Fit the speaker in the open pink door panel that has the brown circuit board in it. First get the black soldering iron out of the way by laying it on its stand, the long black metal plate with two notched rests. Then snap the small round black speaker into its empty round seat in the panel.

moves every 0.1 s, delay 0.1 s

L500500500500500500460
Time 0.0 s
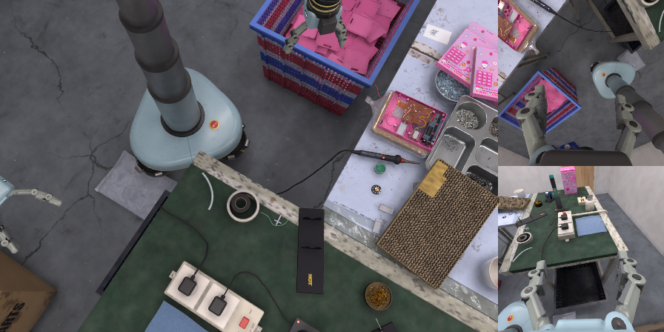C572 R381717286569549448439503421104e326687394 L534699392500600500403500475104e563628465

L506499494499497498460
L513498485498493494460
L519498477495488490460
L525497469489482483460
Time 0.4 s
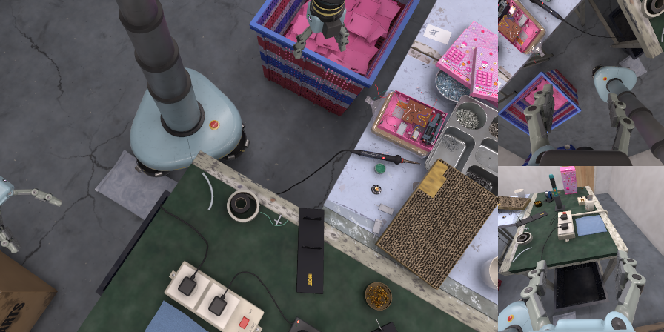C572 R381717286569549448439503421104e326687394 L538698388505600498405504468080e560641466

L530496464483477477460
L530495464478475475500
L532494464478472477500
L535493462482468482500
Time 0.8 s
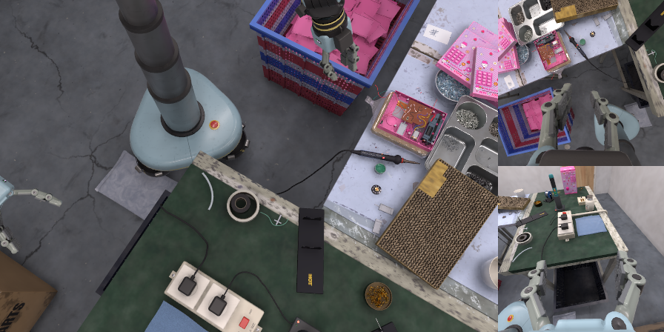C572 R381717286569549448438503421104e326687394 L552696371542588479430518431033e540675456

L536494460487466487500
L535495458491468491500
L532494461493473494500
R500499501 L525494469494482494500
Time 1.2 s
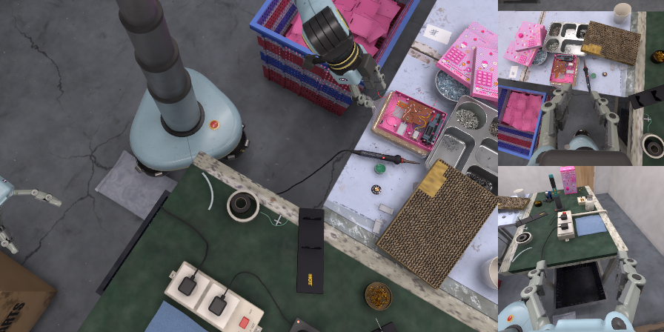C572 R381718286569549448438503421104e326687394 L566695355559580490466513407033e526686435

L517496480494490494500
L508498491
hold
hold
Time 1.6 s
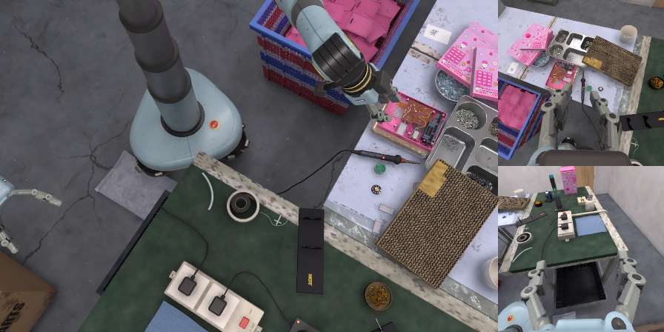C572 R381717286569549448439503421104e326687394 L572693348564577494480509402033e521685422

hold
R500500500
R500503500e500504500 L500503500e500504499
R500508500e500509500 L500508500e500509499
R500513500e500514500 L500513500e500514500
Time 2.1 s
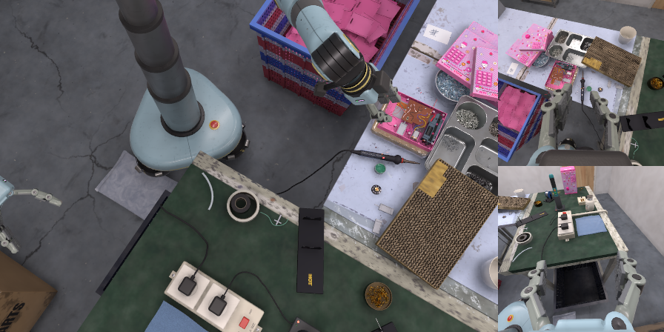C572 R381718286569549448439503421104e326687394 L572694348564576493480509402033e521685422

R500517500e500517500 L500517500e500518500
R500521501e500520500 L500522501e500521500
R500525501e501522500 L500526501e499522501
R500526500e502522500 L500526500e499522501
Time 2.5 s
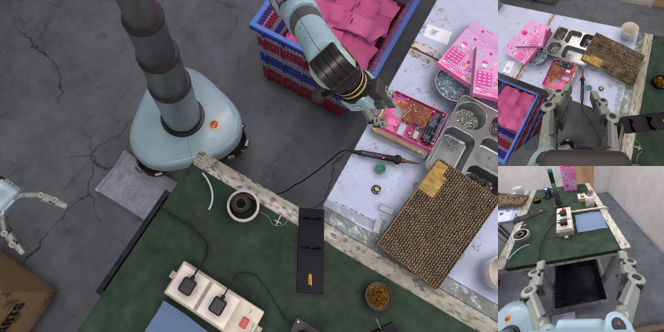C572 R381726286570549448439503421104e326695394 L572702348564576493480509402033e521693422

R500523500e501521500 L500522500e500521500
R500521500e499520500 L500520500e500521500
R499520501e499520500 L500520501e501521500
R499519501e499520500 L500519501e501521499
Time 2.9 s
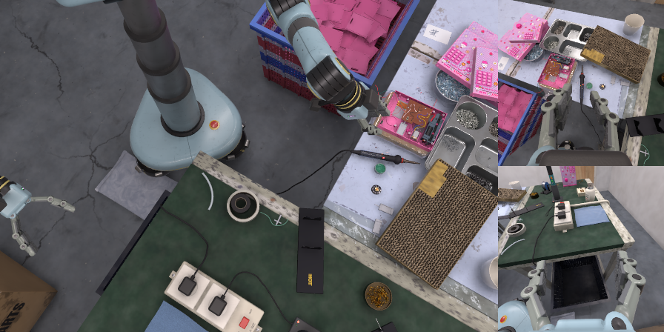C572 R381737286570549448439503421104e326706394 L572713348564576493480509402033e521705423

R500520500e499521500 L500520500e501521499
R500522500e500521499 L500521500e500521499
R500521500e500521500 L500521500e500521499
R500519500e499520500 L500519501e501521499
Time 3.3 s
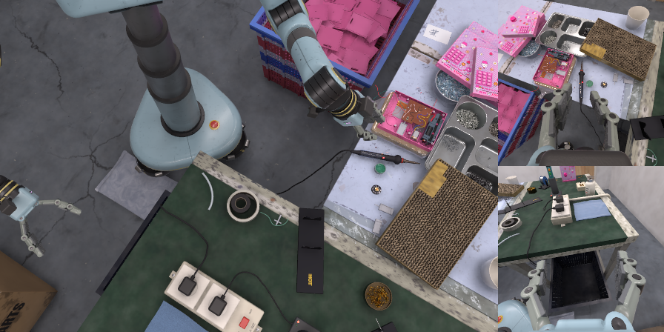C572 R381747286570549448439503421104e326715394 L572722348564576493480509402033e521714423

R500519501e499521500 L500520501e501521499
R500521501e499521500 L500521500e501521499
R500521500e499521500 L500520500e501521499
R500520500e499521499 L500520500e501521499
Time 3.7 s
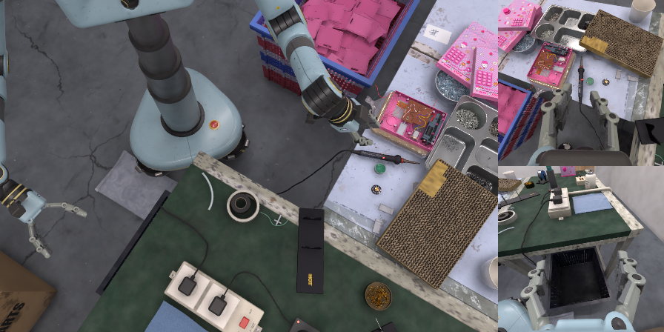C572 R381754286569549448439503421104e325722394 L572730348564576493480509402033e521721423

R500520500e499520499 L500520501e501521499
R500520500e499520500 L500520501e501521499
R500520500e499520500 L500520500e501521499
R500520501e498520500 L500521500e501521499
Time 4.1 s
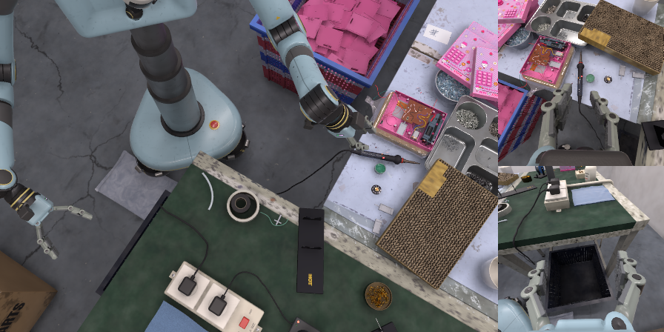C572 R381763286570549448439503421104e325731394 L572739348564576493480509402033e522730423

R500520501e498520500 L500520500e501521499
R500520500e498520499 L500520500e501521499
R500519500e498520499 L500519500e502521499
R500517500e497520499 L500517500e503521499
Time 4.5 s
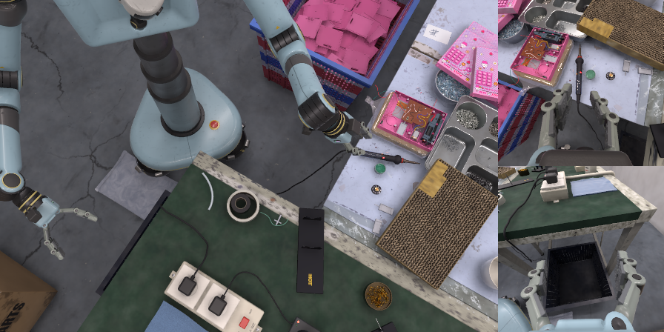C572 R381772286570549448439503421104e324740394 L572748348564576493480509402033e523739423

R500513500e495518499 L500512500e504519497
R500507500e497512499 L500507500e503512498
R500502500 L500503501
hold
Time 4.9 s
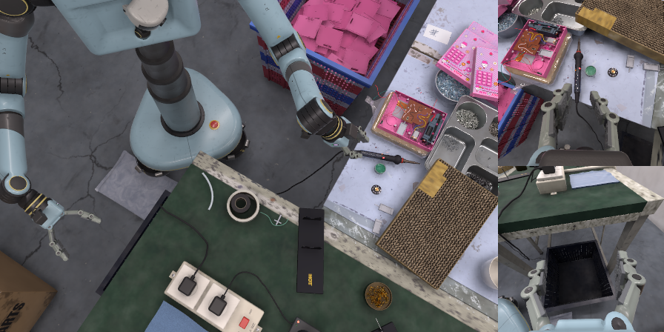C572 R381778286570549448439503421104e323747394 L572754348564576493480509403033e524747422

hold
R500501500 L500501500
hold
L501501500
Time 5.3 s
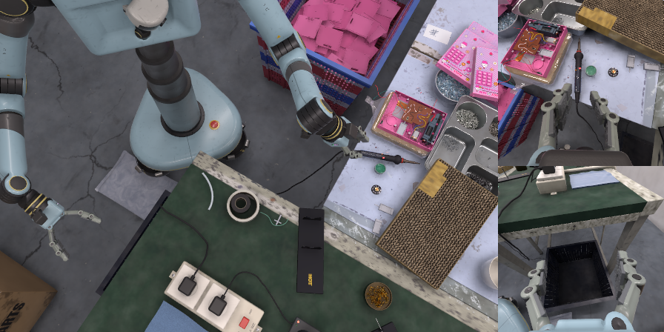C572 R381778286570549448439503421104e323747394 L572754348564576493480509402033e524746422

L507507500502500500500
L514515500505499499500
L523524501509499499500
L527529501511500499500
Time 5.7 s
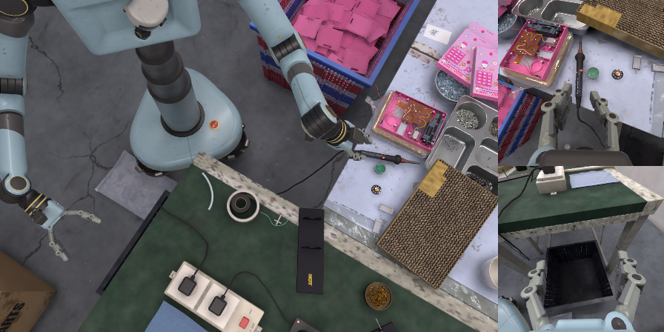C572 R381778286570549448439503421104e323747394 L576758348565576498481514403033e524746422

L524528502507500499500
L516523502503500500500
L509516502
L505511502
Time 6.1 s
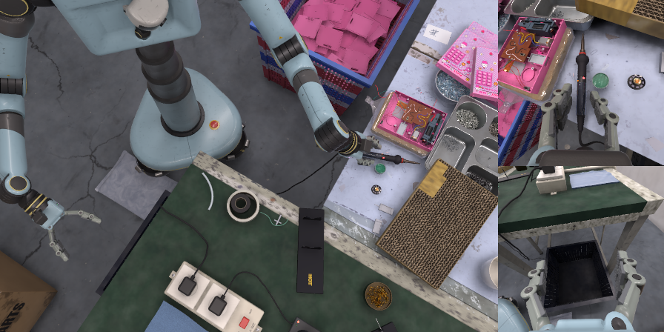C572 R381778286570549448439503421104e323747394 L585769348565576505481523405033e526745420

hold
L501505502
hold
R500500500
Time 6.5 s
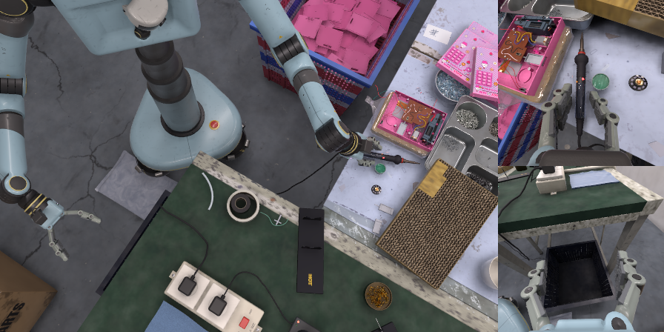C572 R381778286570549448439503421104e323747394 L586771348565576504480522404033e526745420

L501504502
L501502501
L500500500501500500467
R501499500 L500500500
hold
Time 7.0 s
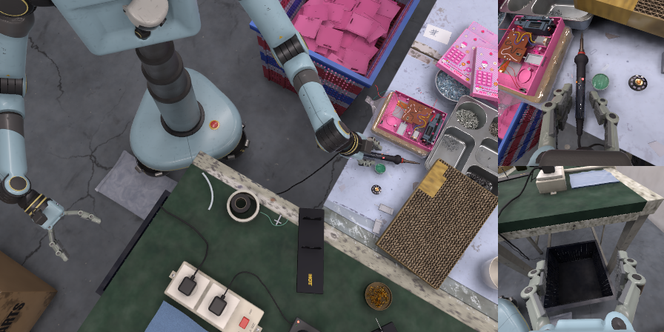C572 R381778286570549448439503421104e323747394 L586770348565576504480522404029e526745420

hold
hold
hold
L500498500
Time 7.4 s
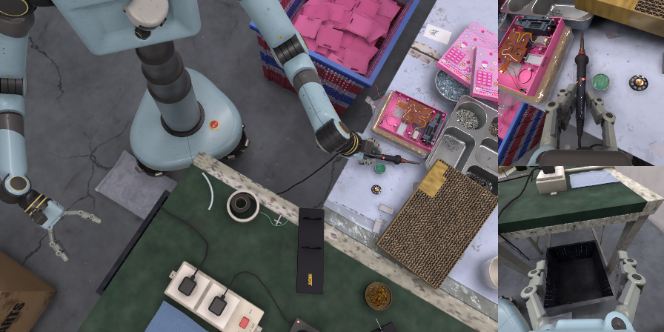C572 R381778286570549448439503421104e323747394 L586770348565576505481523405018e526745420

L499489499
L498477498
L490466489500507500500
L480460477501516500500
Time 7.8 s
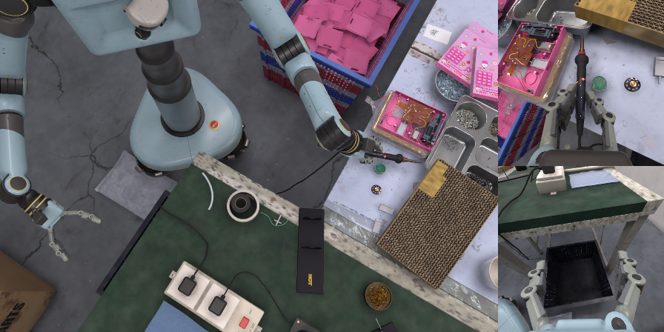C572 R381778286570549448439503421104e323747394 L585764347565576504479523405018e527744419

L470465465501527501500
L463476458501535501500
L460485454501540501500
L457491452501542501500
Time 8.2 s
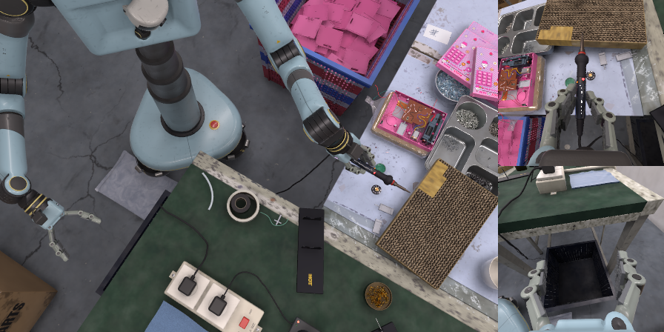C572 R381778286570549448439503421104e323747394 L569750329558577473435524428018e522745414

L455497452501542501500
L455501453501541502500
L456505453501539502500
L457508456500537502500
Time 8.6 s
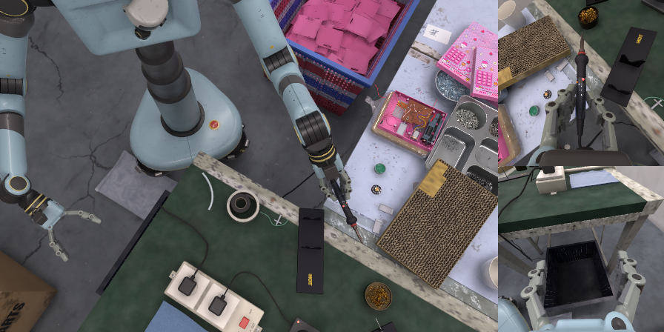C572 R381778286569549448439503421104e323747394 L553750311536578449407524471018e518745409

L464510464500527501500
L474511475500516501500
L486507487500508501500
L495502496
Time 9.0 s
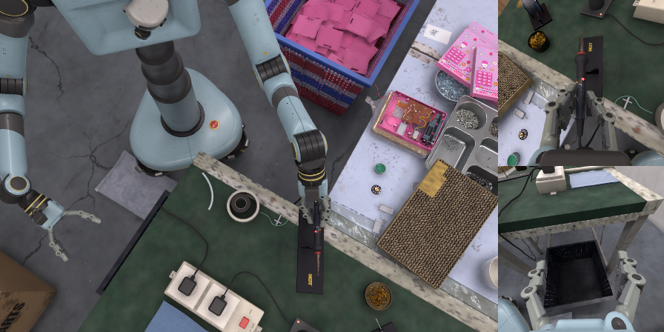C572 R381778286569549448439503421104e323747394 L539754297515579440403523505018e513744401

L499500500
hold
hold
hold
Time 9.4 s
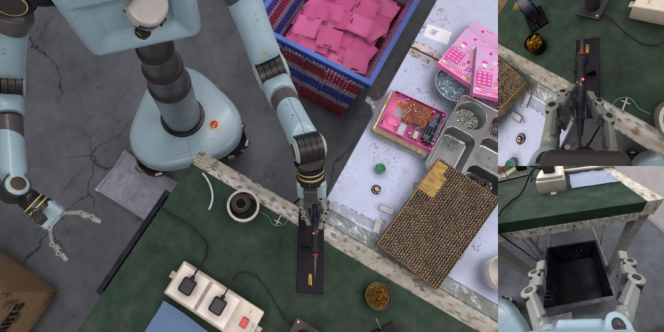C572 R381778286570549448439503421104e323747394 L539754296514579440403522506018e512743401

hold
hold
hold
hold
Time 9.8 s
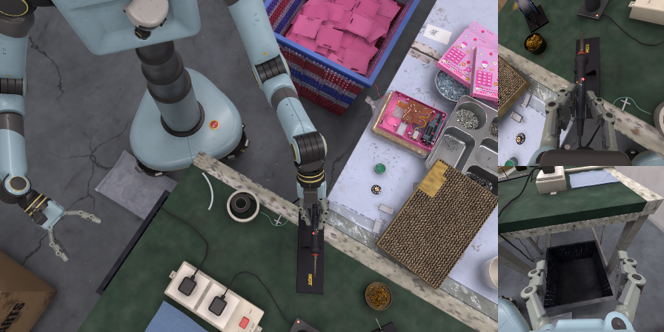C572 R381778286570549448439503421104e323747394 L539754296514579440403522506018e512743401

L500509495
L500518490
L500522491
L500520496
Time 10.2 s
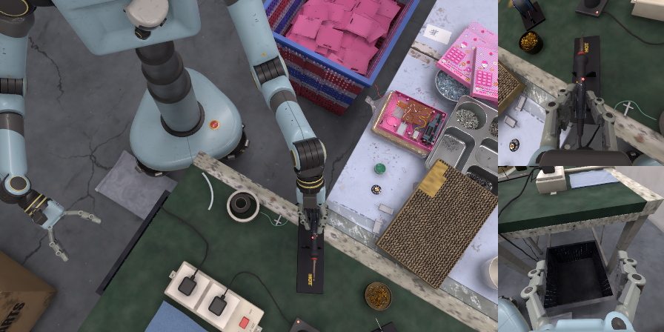C572 R381778286569549448439503421104e323747394 L539759293514579440403522506018e511743400

L500515500
L500509501
L500504501
hold
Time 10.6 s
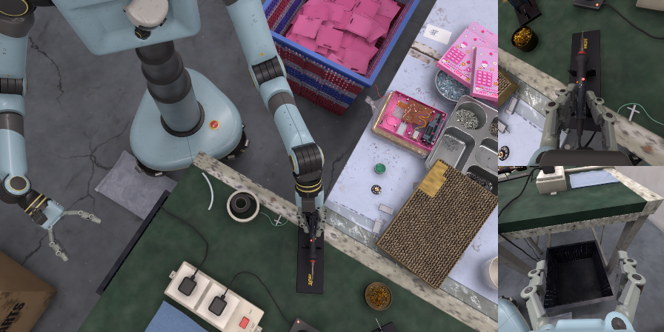C572 R381778286570549448439503421104e323747394 L539764293515578439403523506018e510744401

hold
hold
hold
hold
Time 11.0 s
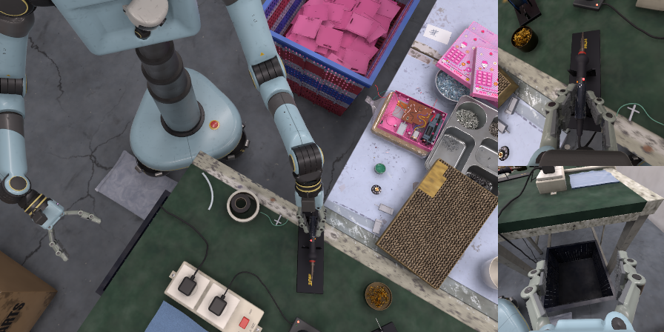C572 R381778286570549448439503421104e323747394 L539764293515578439403523506018e510744401

hold
hold
hold
hold
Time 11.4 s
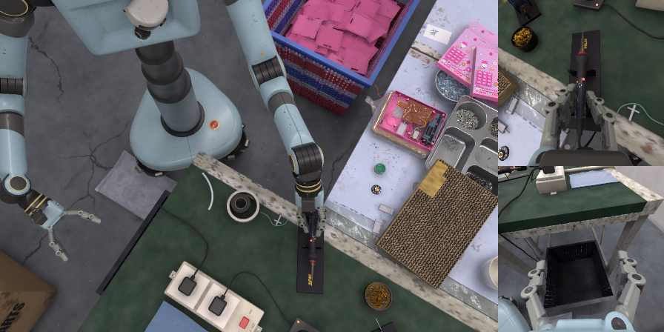C572 R381778286570549448439503421104e323747394 L539764293514578439403523506018e510744401

hold
hold
hold
hold
